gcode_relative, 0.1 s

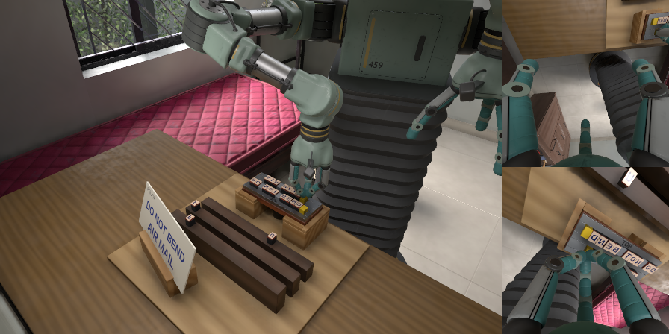R 411 -149 128, 0 0 -100, -41 -91 0, 0, tips 0 -6 147, 7 4 148, -8 4 147. L 462 111 344, 0 0 -100, 0 -100 0, 142, tips 0 82 147, 71 -41 147, -71 -41 147. Base. Camera 1075 -83 659, -78 -24 -58, -30 95 0

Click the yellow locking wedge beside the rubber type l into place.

T1 G91 G1 X-0.1 Y0.0 Z-3.2
